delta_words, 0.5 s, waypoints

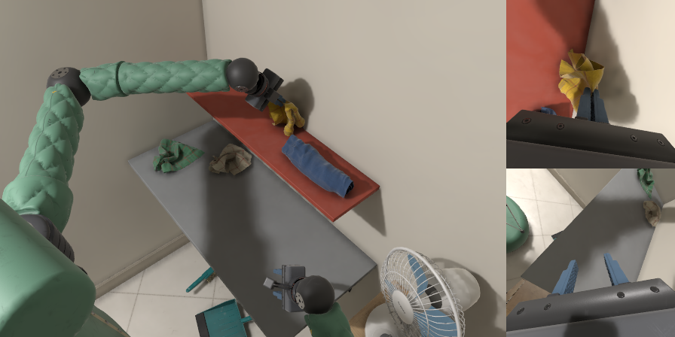R 70 1006 522, -35 76 55, 2 -58 82, 49. L 84 729 986, 54 73 42, 57 -69 45, 3. Base. Camera 1164, 0 72 69, 100 0 0

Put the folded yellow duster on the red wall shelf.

R right 0 L left 43 down 51 near 34 tipaway 6 tipright 8 close 3 B500500500
